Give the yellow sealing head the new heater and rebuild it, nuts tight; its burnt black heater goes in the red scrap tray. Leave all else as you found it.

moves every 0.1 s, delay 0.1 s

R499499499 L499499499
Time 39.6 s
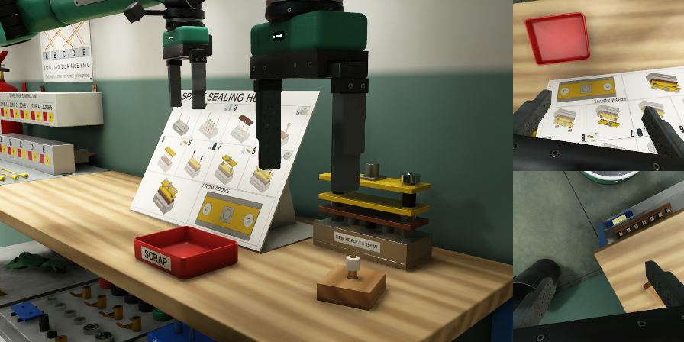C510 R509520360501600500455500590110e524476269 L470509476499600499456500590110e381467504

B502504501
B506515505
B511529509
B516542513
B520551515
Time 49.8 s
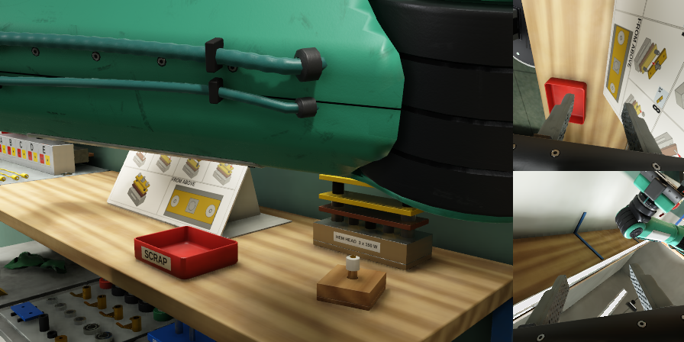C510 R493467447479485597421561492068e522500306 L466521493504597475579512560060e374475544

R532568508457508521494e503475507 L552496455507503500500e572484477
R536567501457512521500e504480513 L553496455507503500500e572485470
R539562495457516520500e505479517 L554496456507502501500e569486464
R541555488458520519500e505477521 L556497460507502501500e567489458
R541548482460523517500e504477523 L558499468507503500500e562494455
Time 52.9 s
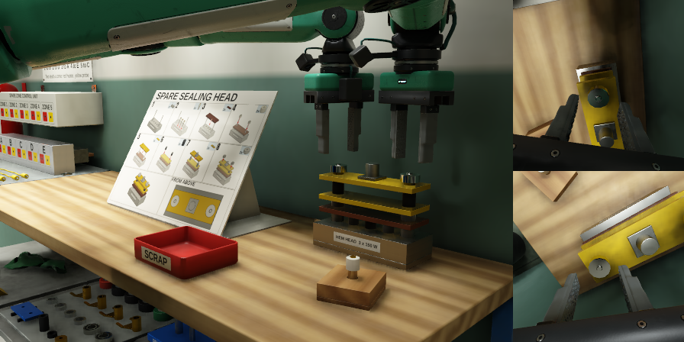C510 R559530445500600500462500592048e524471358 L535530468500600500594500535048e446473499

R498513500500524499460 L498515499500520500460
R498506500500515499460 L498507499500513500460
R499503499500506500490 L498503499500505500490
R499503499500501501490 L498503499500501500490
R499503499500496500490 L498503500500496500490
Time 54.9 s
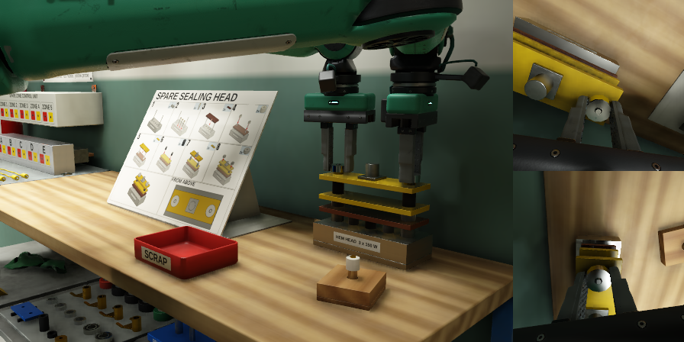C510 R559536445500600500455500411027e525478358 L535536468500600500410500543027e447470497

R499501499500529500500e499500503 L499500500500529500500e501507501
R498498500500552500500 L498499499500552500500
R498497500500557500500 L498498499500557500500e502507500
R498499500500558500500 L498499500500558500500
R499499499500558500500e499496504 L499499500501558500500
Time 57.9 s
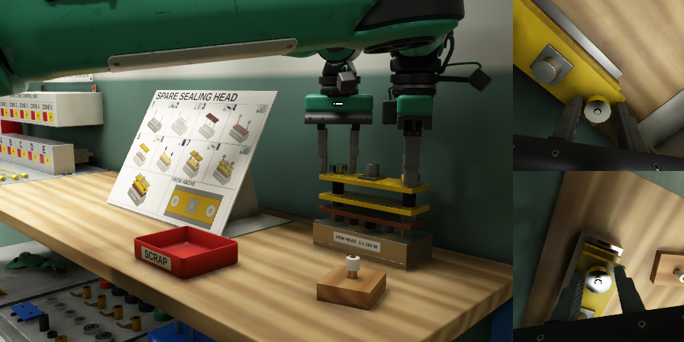C510 R559537445500600500471500404039e525479358 L535537468500600500404500527038e446469497

R498499500499558500500 L499499500501558500500e502509500
R498499500500558500500 L498499500501558501500
R499499500500557499500e499498504 L498499500501558501500e502507499
R499499500499558499500 L499499499500558501500
R499498500499558500500e498496506 L499499500500558500500e503507499
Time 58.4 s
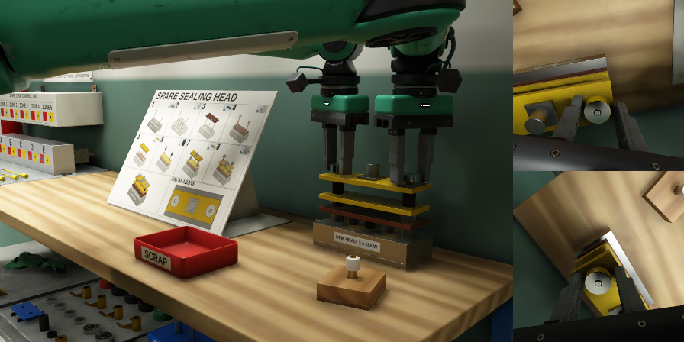C510 R559537445500600500404500473039e525477357 L535537468500600500471500596038e446473499

R499499500500558500500 L499499501500557500500
R499499500500558500500 L499498500501558500500
R498499500500558500500e499498504 L498499499501558501500e501506498
R499499499500558500500 L498500499500558501500
R498498500500558499500e498494504 L499499500500558500500
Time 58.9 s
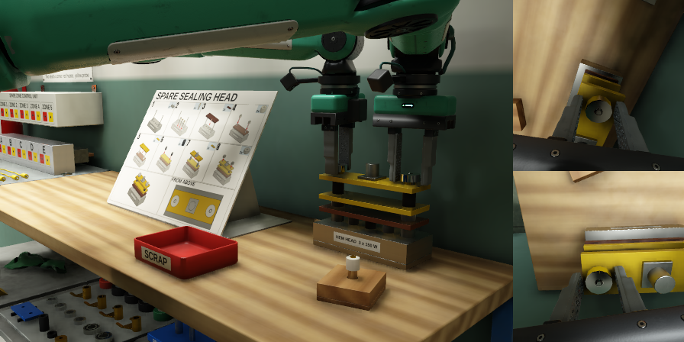C510 R559537445500600500428500570039e525475358 L535537468500600500568500573038e446476499

R499499500499550499461 L499499500500550500462
R499498500500511500500 L499498500501511500500e501501497
R498499500500469501500 L498499500500469500500
R498499499500447500500e501507503 L498499500500447500500e501497496
R498499499500442500500 L498499500500442499500
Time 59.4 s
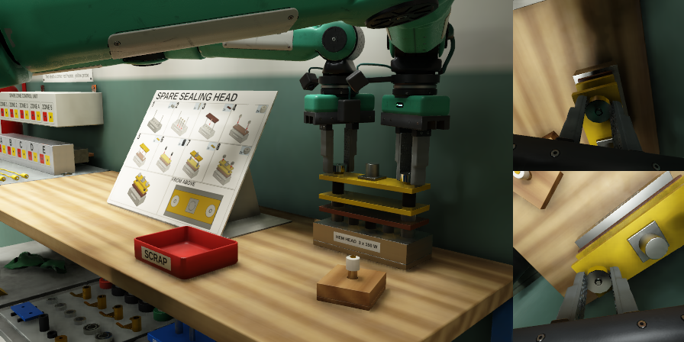C510 R559537445500600500462500593028e524474358 L535537468500600500592500540029e446477500

R498499499501441500500e500506502 L498499500500442499500e502496497
R499499499501442501500 L498499500500442499500
R499499499500442500500 L498499500500442499500e502496496
R499499499500442500500 L498499500500442499500
R499499499500442501500e500506504 L498499500500442499500e501496496
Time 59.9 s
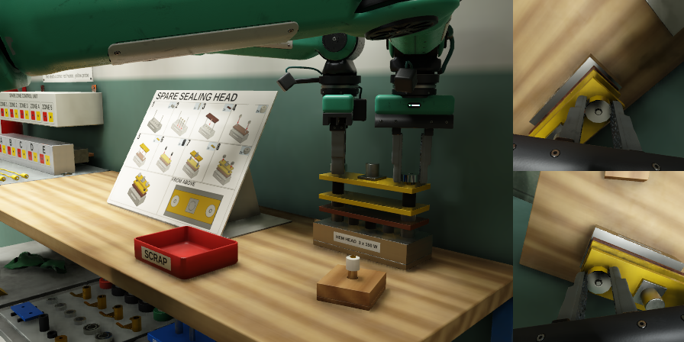C510 R559537445500600500401500514027e525476358 L535537468500600500512500599029e446474499

R499499499500442501500 L498499500500442499500
R499499499500442501500e500505504 L498499500499442499500e502496496
R499499499500443501500 L498499500499442499500
R499499499500443501500e500505504 L498499500499442499500e502495495
R499499499500446501500 L498499500499446499500
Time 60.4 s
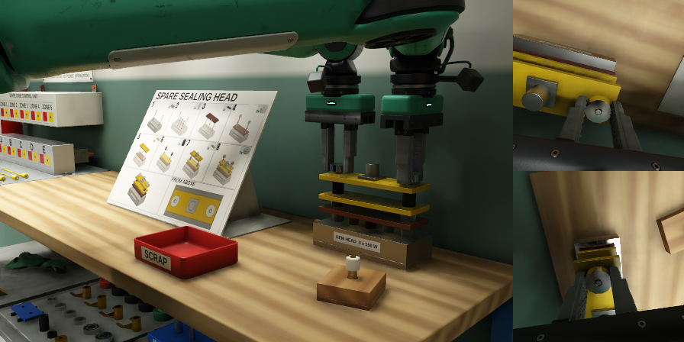C510 R559537445500600500439500421027e525478358 L535537468500600500420500560029e447470498

R499499499500465500500 L498499500500465499500
R499499499500486500500
hold
L498499501500500500500
hold
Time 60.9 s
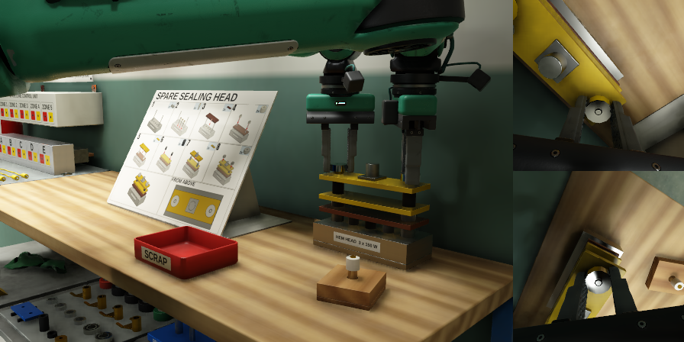C510 R559537445500600500486500401027e525480358 L535537468500600500401499512029e447469497

hold
R499499499500524500511e499498504 L498499500500524500510
R499499499500547500500 L498499500500547500509
R499499499500558500500 L498499500500557500500e501510502
R498499500500558500500 L498500500501558500500
R498499500500558500500e498497505 L499499500501558501500e502507499
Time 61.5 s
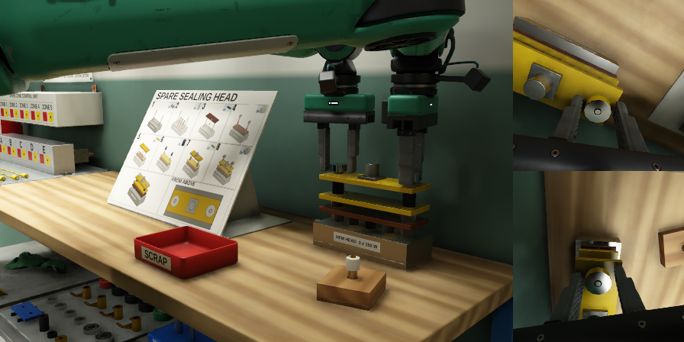C510 R559537445500600500438500422038e525479357 L535537468500600500420500560038e446471498

R498499500499558500500 L499499500501558501500
R499498500499558500500e498496506 L499499500500557501500e503507498
R499499501500557500500 L498499500500557501500
R499499500500558499500 L498499500500558500500
R498499500500558500500e499498504 L499499500500558500500e503508499
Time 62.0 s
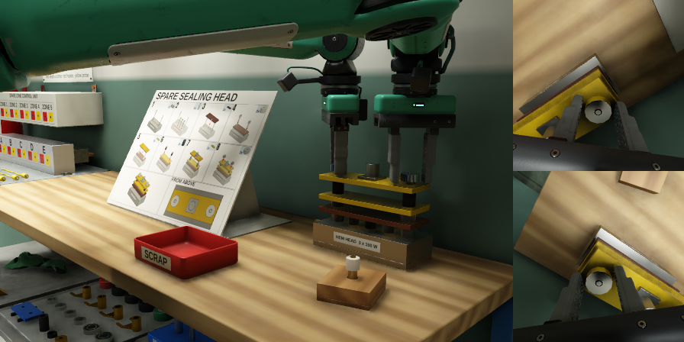C510 R559536445500600500401500514038e525476358 L535537468500600500512500599038e446474499

R499498500500557500500 L499499500501557500500
R499498500500557500500e498495504 L499499499501557500500
R499499499499558500500 L498500500501558501500
R499499500499550500462 L498499501500550501462e502505498
R498500500500511500500 L499498500500511500500
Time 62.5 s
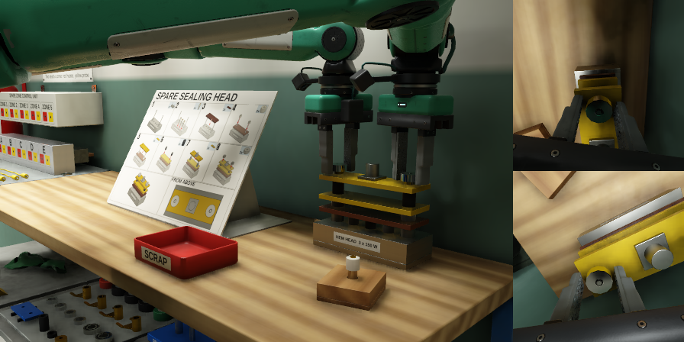C510 R559536445500600500472500596038e524474358 L535537468500600500595500530038e446477500

R498499500501469500500 L499498500500469499500
R498499499501447500500e500505503 L498498499500447499500e502497497
R498499499501442500500 L498499499500442499500
R498499499500441500500 L498499500500442499500e502496496
R499499499500441500500 L498499500500442499500
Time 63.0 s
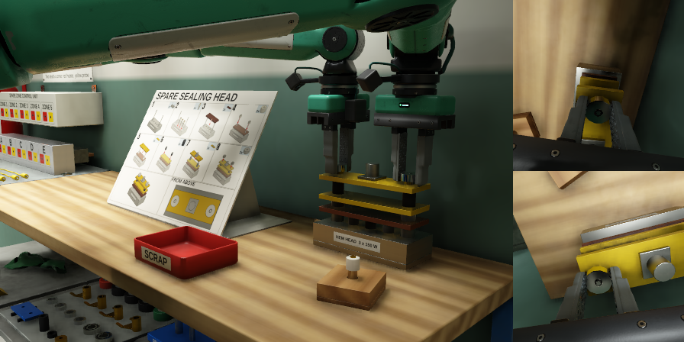C510 R559537445500600500429500570029e524475358 L535537468500600500568500574027e446475499

R499499499500442500500e500506503 L498498500500442499500e501496497
R499499499500442500500 L498498500500442499500
R499499499500442501500 L499499500500442498500e501496497
R499499499500442501500e499505502 L498499500500442498500
R499499499500442501500 L498499500500443499500
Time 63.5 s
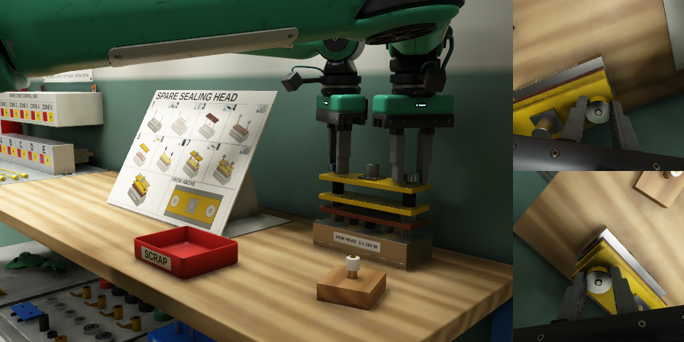C510 R559537445500600500404500472029e525478358 L535537468499600500470500595027e447473498

R499499499500442501500 L498499500500442499500e502497496
R499499499500443501500 L498499501500443499500
R499499499500450500510e500503504 L498499501500450499511e501496496
R499499499500488500509 L498499501500488499500
R499499499500531500500 L498498500500531500500
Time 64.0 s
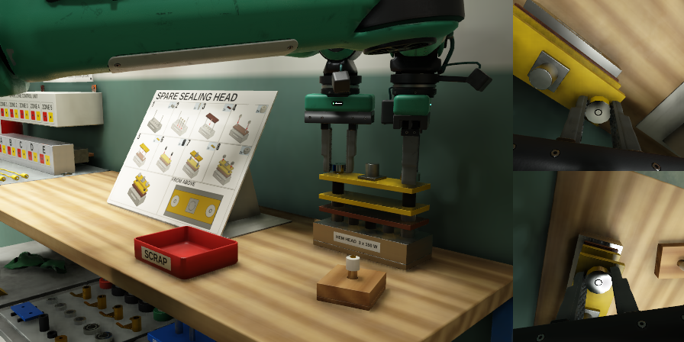C510 R559537445500600500472500404032e525479358 L535537468499600501403499526037e447470497

R499499500500553500500e499499505 L499499500500553500500e502509501
R499499500500557500500 L499500500500557500500
R498498500500558500500e499497505 L499499499500558500500e502508500
R498498500499558500500 L498499500501558501500
R499498500499558500500 L499498500501557501500e504507497
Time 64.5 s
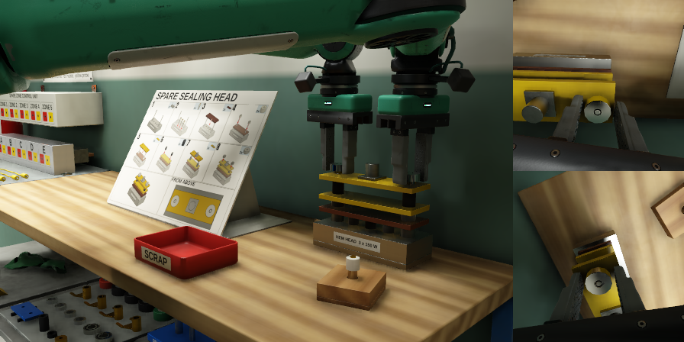C510 R559537445500600500411500454038e525478357 L535537468500600500452500588038e446472499

R499499500500558500500 L499499500500558501500
R499499500500558499500e499497505 L499499500500558500500
R498499500500557500500 L498499500500557500500
R498498500500557500500e498495505 L498499500501557500500e502504499
R499499499500558500500 L498500499501558501500
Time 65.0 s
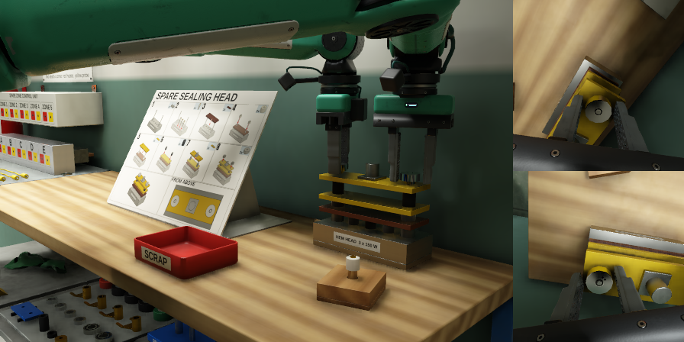C510 R559536445500600500415500553038e525476358 L535536468500600500551500586038e446475500

R499499500499557500500 L499499499501558501500
R499499500500550500462e498498505 L499499500500550501462e502508499
R498499500500511500500 L499499501500511500500
R499498499500470499500 L498499501500469499500e501498498
R498498499500447500500 L498499500500447499500
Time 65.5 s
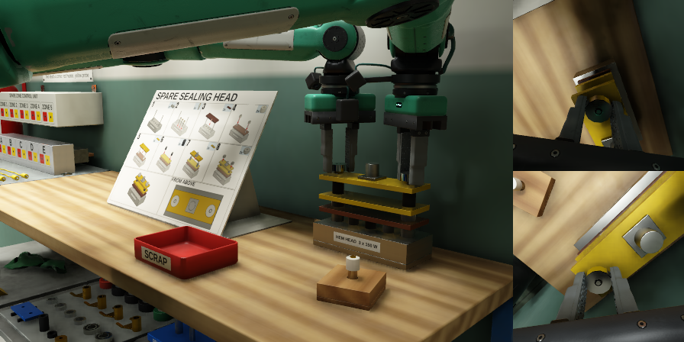C510 R559537445500600500478500598028e524474358 L535537468500600500597500524029e447477500

R498498499500442500500e500506503 L498499500500441499500e501496497
R498498499500442500500 L498499500500441499500
R498498499500442500500 L498499500500441499500e500496497
R499498499500441500500e500506504 L498499500500441499500
R499498499500442500500 L497499500500442499500
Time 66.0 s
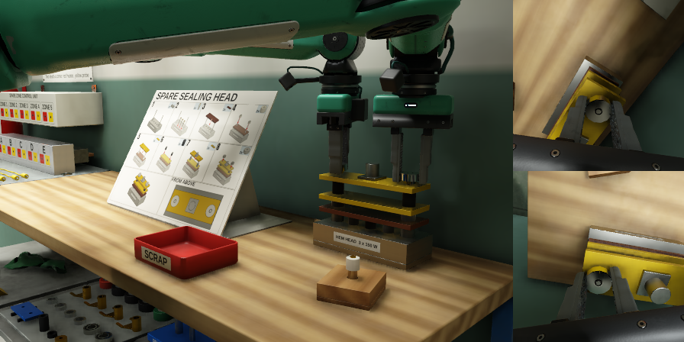C510 R559537445500600500403500523028e525477358 L535537468500600500522500598028e446474499

R499498499500443501500e500505504 L497499500500442499500e502497496
R499498499500443501500 L497499500500441500500
R499498499500442500500 L498499500500441500500e503496494
R499498499500442500500 L499499501500442499500
R499498499500442500500e500504503 L498499501500443499500e502496495
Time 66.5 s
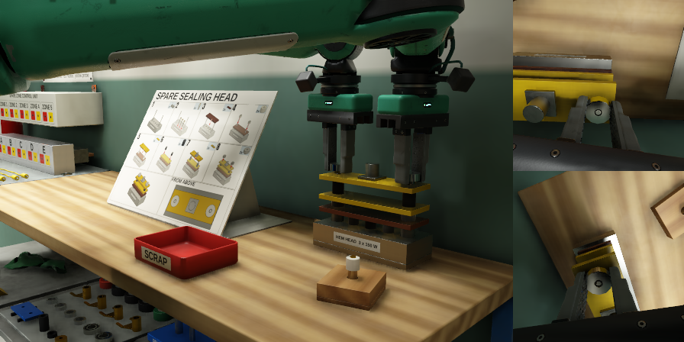C510 R559537445500600500423500436027e525478358 L535537468500600500434500575027e446471498

R498498499501450500511 L498499501500450499511
R498498499500489500500 L498499501500489500500
R498499500500531500500e499499504 L498498500500530500500e502506500
R499500501500553500500 L499499500500553500500
R499499500500557500500 L499499501500557500500e502507500
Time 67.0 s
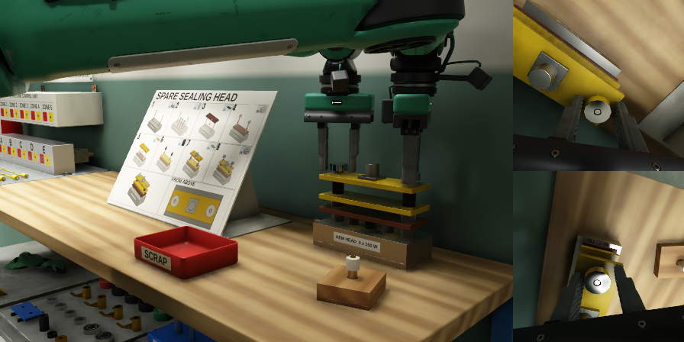C510 R559536445500600500455500411038e525479358 L535536468499600500410499543038e446470498

R499499500500558500500e499498505 L499500500500558500500
R499498500500558500500 L499499500501558500500
R498498500499557500500e498496505 L498499499501558501500
R498499500499557500500 L498499499500557501500
R499499500500558499500 L499499500500557501500e501508499
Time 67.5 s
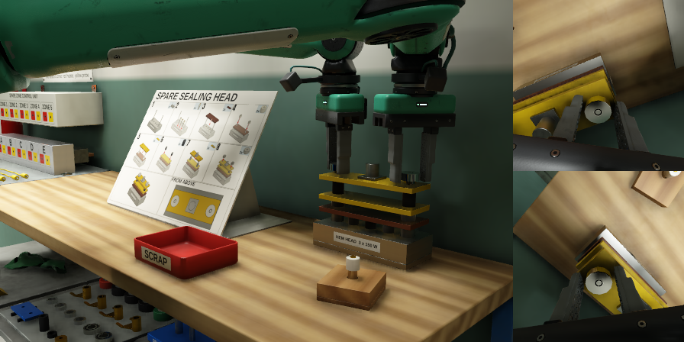C510 R559536445500600500400500494038e525477358 L535536468500600500492500600038e446473499

R499499500500558499500 L499499501500557500500
R499498499500558500500e499497504 L499499500501558500500e502506498
R498499500500550500462 L498499500501550500462
R498499500500511500500 L498499500500511500500
R498499500500469500500e500504504 L499499500500469500500e502499496
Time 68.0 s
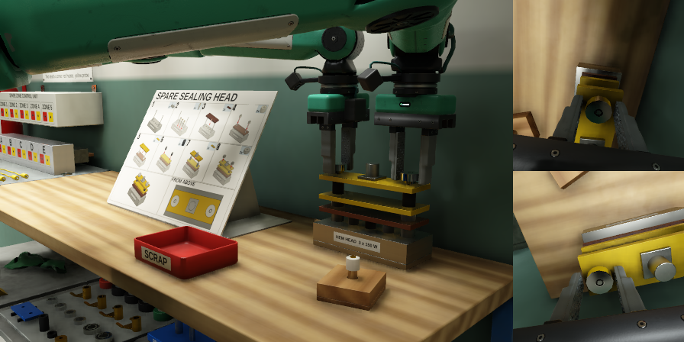C510 R559536445500600500442500581035e524475358 L535536468500600500580500560032e446476500

R499499499500446500500 L498499499500447500500
R499499499500442500500 L498499499500443499500e501497497
R499499499500443500500 L498499500499442499500
R499499500500442500500e500505504 L498499500499442499500e502496496
R499499500500443500500 L498499500500443499500
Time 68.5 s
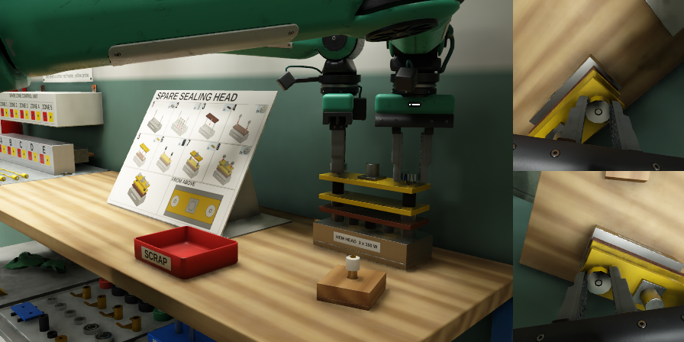C510 R559536445500600500401500513027e525477358 L535536468500600500511500599027e446474499

R499499500500443501500e499504504 L498499500500442499500
R499499499500442501500 L498499500499442499500
R499499499500442501500 L498499500499442499500e502496496
R499499499500442501500 L498499500500442499500
R499499499500446501500e500504504 L498499501500446499500e502495495
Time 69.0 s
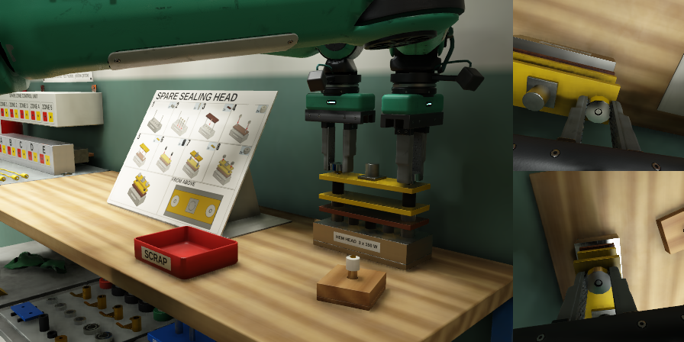C510 R559536445500600500438500421027e525479358 L535536468500600500420500560027e447471498

R499499499500466501500 L498499501500466499500
R499499499500487500500 L498499501500486499500
hold
hold
R499499499500524500511 L498499501500524499511
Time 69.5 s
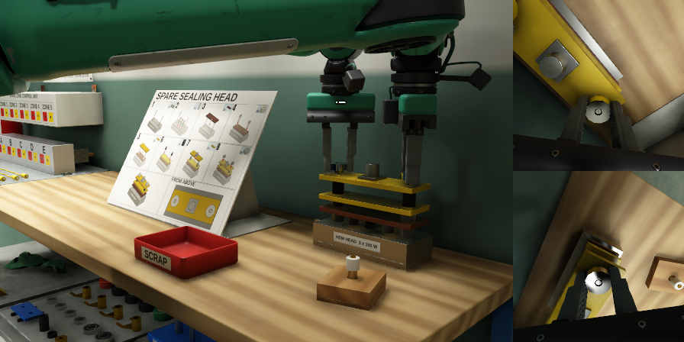C510 R559536445500600500486500401027e525479358 L535536468499600500401499512027e447469497

R499499499500547500500e499499504 L498499501500547500500e500508502
R499499499499557500500 L498499500500557500500
R498498500499558500500 L499499500501558500500e502509500
R498499501500558500500e499499505 L499499500500558500500
R498499501500558499500 L499499500500558500500
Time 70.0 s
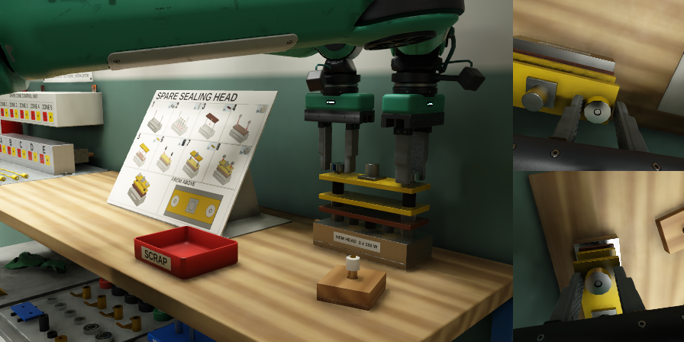C510 R559536445500600500423500436038e525478358 L535536468500600500434500576038e446472498

R499499500499558499500e499497504 L499499499500558500500e502506498
R499498499500558500500 L498500500501557501500
R499498500500558500500e498495504 L498498500501557501500
R498499500500558500500 L498499500501558500500
R498499500500557500500 L499499500500558500500
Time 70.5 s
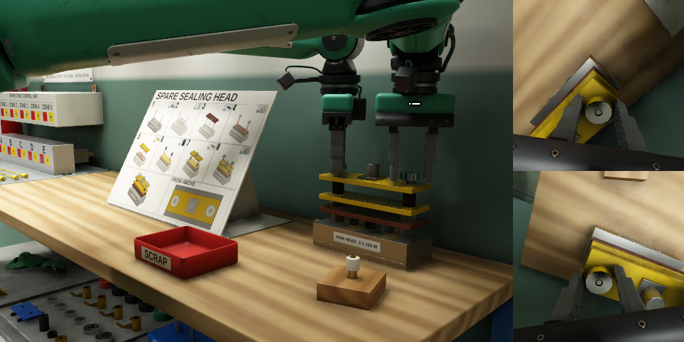C510 R559536445500600500407500535038e525476358 L535536468500600500533500594038e446474499

R499499499500557500500e499498504 L499500500500558501500e503506497
R499499499499558500500 L499499500501558501500
R499498500500550500462 L499498500501550500462
R498499500500512500500 L498499500500511500500
R499499500500469500500e500503504 L498499500499469499500e502499497
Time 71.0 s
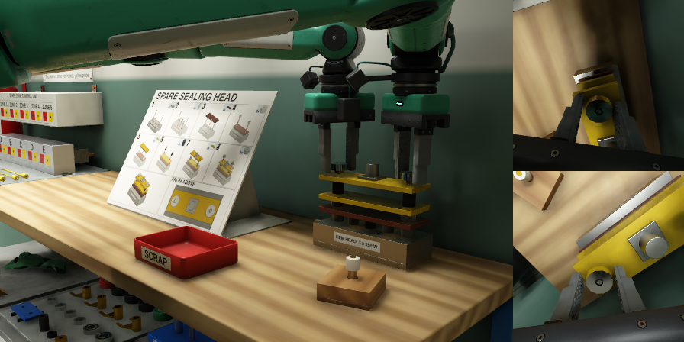C510 R559536445500600500479500598032e524474358 L535536468500600500597500523029e446477500

R499499499500447500500 L498499500500447499500
R499499499500442500500 L498499500500442499500e503497496
R499499499500442500500 L498499500500442499500
R499499499500442500500e500505503 L498499500500442499500e501497497
R499499499500443500500 L498499500500442499500
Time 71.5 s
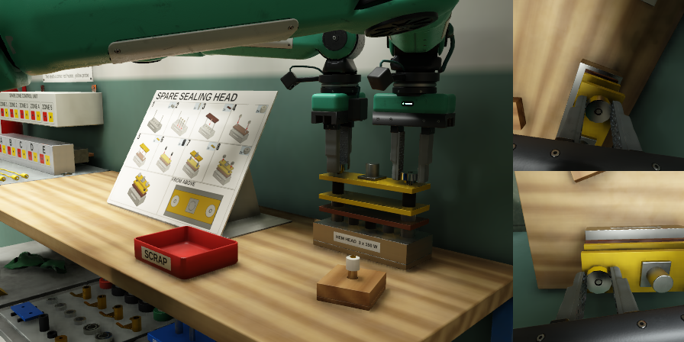C510 R559536445500600500415500552029e525476358 L535536468500600500551500586029e446475499

R499499499501442500500e500505503 L498499500500442499500e502496496
R499499499501442501500 L498499500500442499500
R499499499500442501500 L498499500500442499500e502496496
R499499499500443500500 L498499500500443499500
R499499499500442500500e500504504 L498499500499442499500e502495496
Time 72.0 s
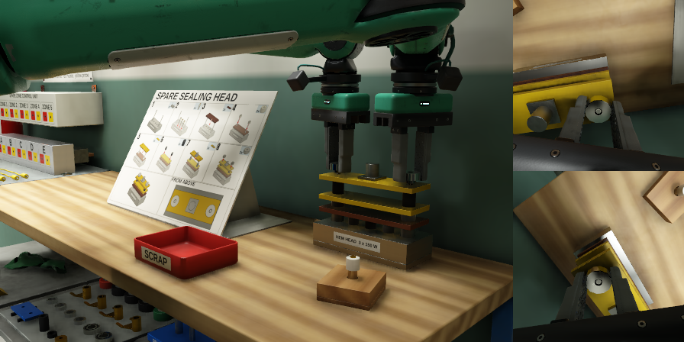C510 R559536445500600500417500444029e525478357 L535536468500600500442499582029e446472498

R499499499500443500500 L498499500499442499500
R499499499500450500510 L498499500500449499510
R499499499500488500509e499502505 L498499500500488500509e501501498
R498499500500531500500 L498499500500531500500
R498498501500553500500e499497505 L498499500500553500500e502508500
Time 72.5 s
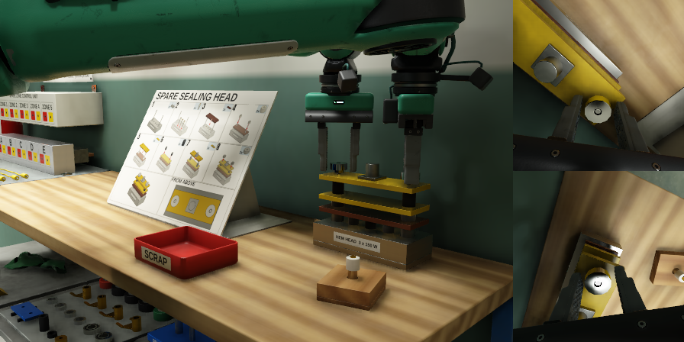C510 R559536445500600500464500407038e525479357 L535536468499600500406499534038e446470498

R498500500500557500500 L499500500500558500500
R499499500499558500500 L499499500500558500500e502508500
R499499500499558500500 L499499500500557501500
R499498500500557499500e499496505 L499498500501557501500
R499499500500558499500 L498499500501558500500
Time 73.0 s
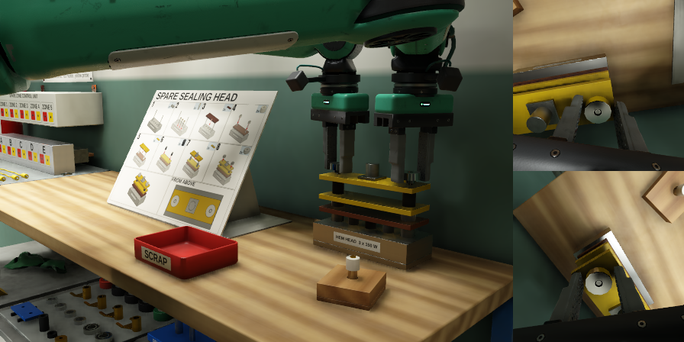C510 R559536445499600500404499473038e525478358 L535536468500600500471500596038e446473499

R499498500500558500500e499496504 L498499500500558500500e501507500
R498499500500557500500 L499500500500558501500
R498498500500558500500 L499499500501558501500e503506497
R498499499500557500500 L499499499501557500500
R499499499500558500500e498496505 L499498500500558500500e503505499
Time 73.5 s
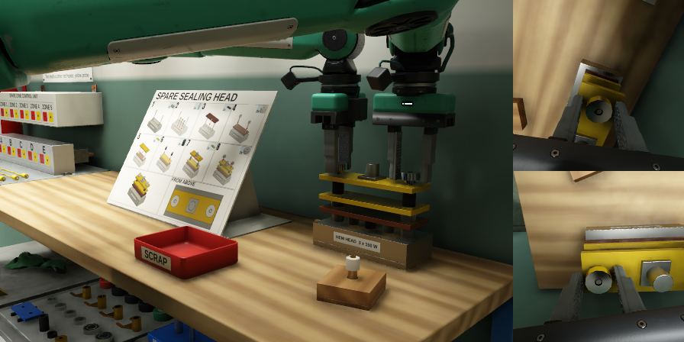C510 R559536445500600500428500570038e525475358 L535536468500600500568500573038e446476499

R499499500499550500462 L498499500500550501462
R499498501500512500500 L498499500500511500500
R498499500500469500500 L498500500500469499500e503499497
R499499499501447500500e501506504 L498500500500447499500
R499499499500442500500 L498500500500442499500
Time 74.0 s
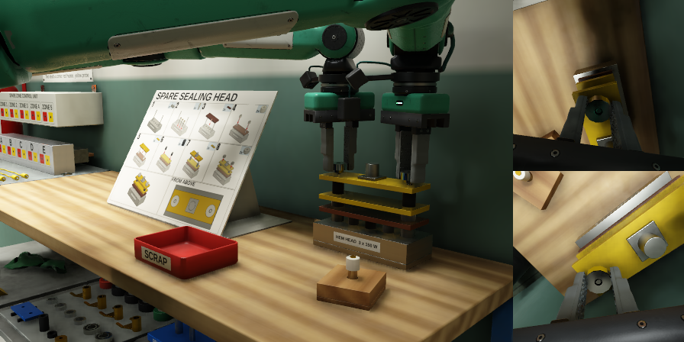C510 R559536445500600500462500593028e524474358 L535536468500600500592500539028e446476500

R499499499500442500500 L498500500500441499500
R499499499500442500500e500506503 L498500500500441500500e502497496
R499499499500443500500 L498500500500442500500
R499499499500442501500e500505504 L498500500500442499500e501496496
R499499499500442501500 L498500500500442499500
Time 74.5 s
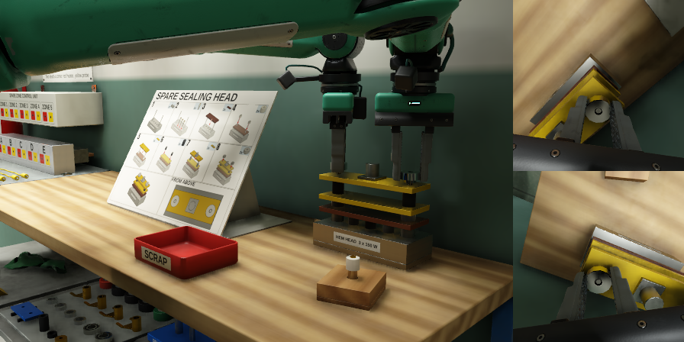C510 R559536445500600500401500514028e525477358 L535536468500600500512500599028e446474499

R499499499500443500500e500505503 L498500500499442499500e502497496
R499499499500442500500 L498500500499441500500
R499499499500442500500e500504504 L498500500500442500500e501496495
R499499499500442501500 L498500501500442500500
R499499499500450501510 L498500501500450499511
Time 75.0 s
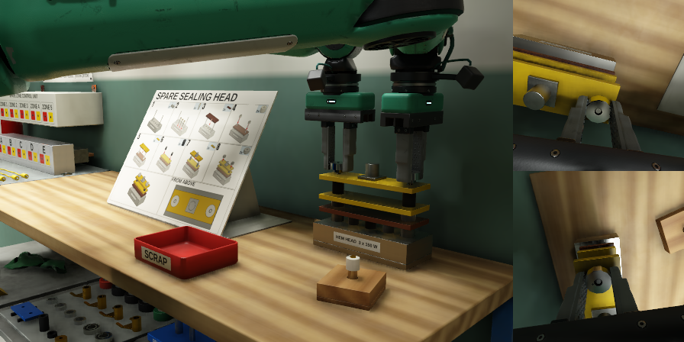C510 R559536445500600500439500421028e525478358 L535536468500600500420500560027e446471498

R499500499500489500500e500502503 L498500501500488500500e500501498
R499499500500531499500 L498499500500531500500
R498498500500553499500e499497503 L499498499500553500500
R498499500500557500500 L498499500500557500500
R499499500500557500500e499498505 L499499500500557500500e502508500
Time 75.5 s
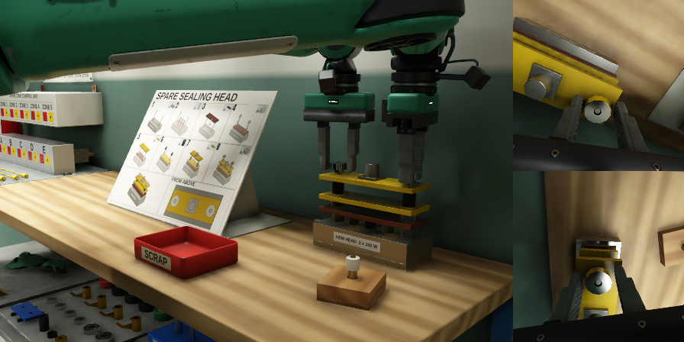C510 R559536445500600500437500422038e525478357 L535536468500600500421500561038e446471498

R499499500499558500500 L499499500501558501500
R498498500499558500500e499497505 L499499500501558501500e502506497
R498499500500558500500 L498500500500558501500
R499499500500558499500e499497505 L499499500500557500500
R499500500500558500500 L499499500501557500500
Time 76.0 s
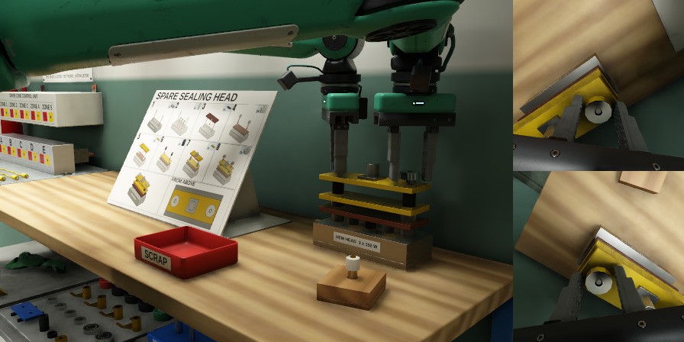C510 R559536445500600500403500525038e525476358 L535536468500600500523500597038e446475499

R498498500500558500500e498497505 L499499500501558500500e502505499
R499499499500550500462 L498499500500550501462
R499498500500511500500 L498498500500511500500
R499499499500469500500e500504504 L498499500500469500500e501499497
R499499499500447500500 L499499499500447499500
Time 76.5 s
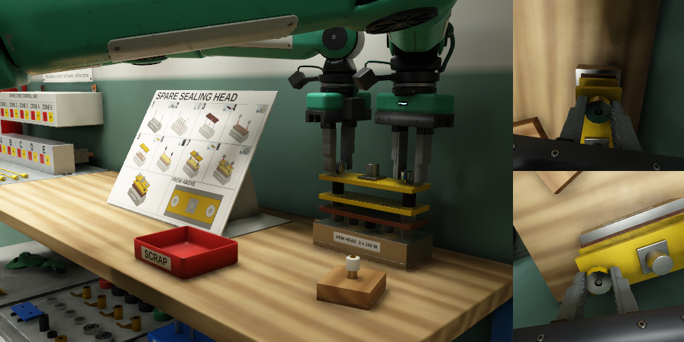C510 R559536445500600500441500580029e525475358 L535536468500600500579500561028e446476500

R499499500500442500500 L499499499500443499500
R499499500500441500500e500506503 L499499500500442499500e503497495
R499499500501442500500 L499499500500442499500
R499499500501442500500e500504503 L499499500500442499500e502494495
R499499499500443500500 L499499500500443499500
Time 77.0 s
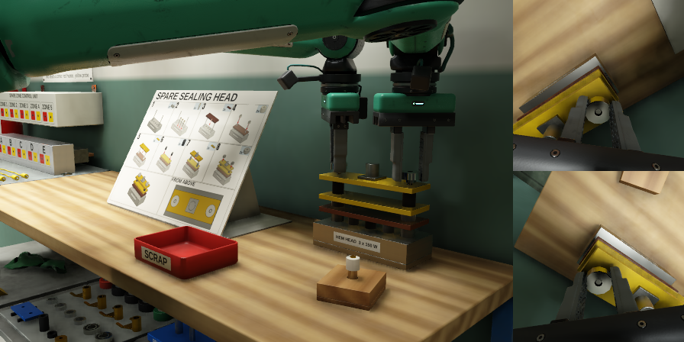C510 R559536445500600500402500482029e525477358 L535536468499600500480500598027e447473498

R499499499500442500500 L499499500500442498500
R499499499500442501500e500505504 L499499501500442498500e502497497
R499499499500443501500 L499499501500443499500
R499499499500446500500 L498499501500446499500e502496496
R499499499500466500500 L498499501500465499500
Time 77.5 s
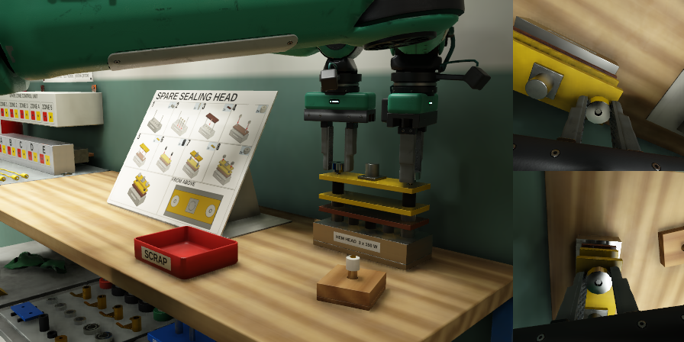C510 R559536445500600500456500410029e525479358 L535536468499600500409499542027e447471497

R499499499500486500500
hold
L498499501500500499500
R499499499500505500510 L498499501500504499511
R499499499500524500509e499498503 L498499501500523499500
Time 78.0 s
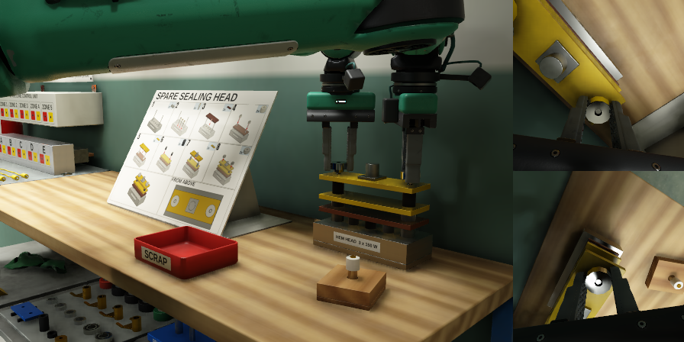C510 R559536445500600500486500401029e525480358 L535536468499600500401499512027e447469497

R498499500500545500500 L498499501500545499500
R498498501499555500500 L498499501501556500500e502507500
R498499500499557500500 L499499500501558500500
R499499500500558499500e499497504 L499499499501558500500
R499499500500558499500 L499500499500557501500
